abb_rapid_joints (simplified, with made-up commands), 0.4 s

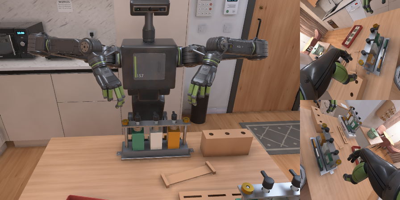R joints 127 59 -105 124 -80 60 -154, 404 -149 258, -1 0 -100, 76 65 -1, 49, tips 15 15 124, 24 79 126, 6 79 125, -10 40 65, -22 40 58. L joints 118 66 -94 127 97 -67 27, 393 179 258, 0 0 -100, -79 61 0, 50, tips 15 -14 124, 24 -79 126, 6 -79 126, -10 -40 65, -21 -39 59. Torso joints 465. Base. Camera 1160 -41 664, -88 4 -47, 4 100 0
T_ROB_R: MoveAbsJ [126.5,58.9,-104.8,123.8,-80.3,60.3,-153.9], v10, fine, tool0;
T_ROB_R: g_MoveTo 48.6;
T_ROB_R: Set_thumb [14.7,15.2,124.3];
T_ROB_R: Set_index [24.0,78.7,125.6];
T_ROB_R: Set_middle [6.2,78.9,125.1];
T_ROB_R: Set_ring [-9.7,39.9,65.3];
T_ROB_R: Set_little [-21.7,40.0,58.0];
T_ROB_L: MoveAbsJ [118.4,66.2,-93.8,126.9,96.7,-66.8,26.8], v10, fine, tool0;
T_ROB_L: g_MoveTo 50.2;
T_ROB_L: Set_thumb [15.1,-14.2,124.3];
T_ROB_L: Set_index [23.9,-79.4,125.5];
T_ROB_L: Set_middle [5.9,-79.4,125.8];
T_ROB_L: Set_ring [-10.0,-39.9,65.4];
T_ROB_L: Set_little [-21.1,-39.1,58.9];
Set_torso [465.4];
Set_base [0.0,0.0,0.0];

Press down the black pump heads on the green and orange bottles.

T_ROB_R: MoveAbsJ [130.0,62.7,-106.5,124.5,-79.9,62.9,-152.5], v80, fine, tool0;
T_ROB_R: g_MoveTo 49.7;
T_ROB_R: Set_thumb [14.7,14.3,124.9];
T_ROB_R: Set_index [23.7,79.2,125.7];
T_ROB_R: Set_middle [6.2,79.3,125.0];
T_ROB_R: Set_ring [-9.8,39.9,65.3];
T_ROB_R: Set_little [-20.7,39.0,59.7];
T_ROB_L: MoveAbsJ [120.0,69.9,-93.0,127.3,97.2,-70.4,27.6], v80, fine, tool0;
T_ROB_L: g_MoveTo 50.3;
T_ROB_L: Set_thumb [15.1,-14.4,124.5];
T_ROB_L: Set_index [23.6,-79.9,125.5];
T_ROB_L: Set_middle [5.9,-79.7,125.7];
T_ROB_L: Set_ring [-10.0,-39.8,65.6];
T_ROB_L: Set_little [-20.8,-39.1,59.2];
Set_base [0.1,0.2,0.0];
